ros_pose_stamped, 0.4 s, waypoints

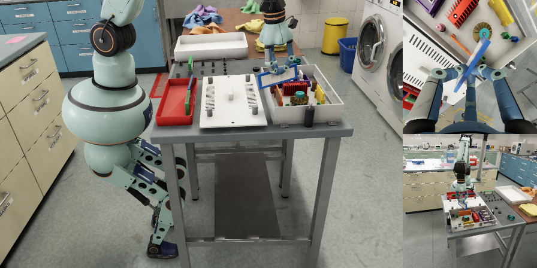R 492 -186 128, 11 0 -99, 21 -98 2, 3, tips 0 -13 146, 7 5 144, -4 5 145. Base. Camera 276 -1119 513, -3 84 -54, 100 -1 -7
pose: {position: {x: 0.4920, y: -0.1857, z: 0.1280}, orientation: {x: 0.993, y: 0.105, z: 0.055, w: 0.004}}
gripper: {position: 0.0028}
thumb: {thumb_x: 0.0000, thumb_y: -0.0130, thumb_z: 0.1463}
index: {index_x: 0.0070, index_y: 0.0051, index_z: 0.1442}
middle: {middle_x: -0.0039, middle_y: 0.0052, middle_z: 0.1454}
base: {forward: 0.0000, left: 0.0000, turn_left: 0.000}

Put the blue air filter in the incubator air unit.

pose: {position: {x: 0.5577, y: -0.2631, z: 0.1122}, orientation: {x: 0.997, y: -0.023, z: 0.073, w: -0.003}}
gripper: {position: 0.0088}
thumb: {thumb_x: 0.0000, thumb_y: 0.0069, thumb_z: 0.1344}
index: {index_x: -0.0116, index_y: -0.0070, index_z: 0.1303}
middle: {middle_x: 0.0132, middle_y: -0.0108, middle_z: 0.1303}
base: {forward: 0.0001, left: 0.0000, turn_left: 0.000}
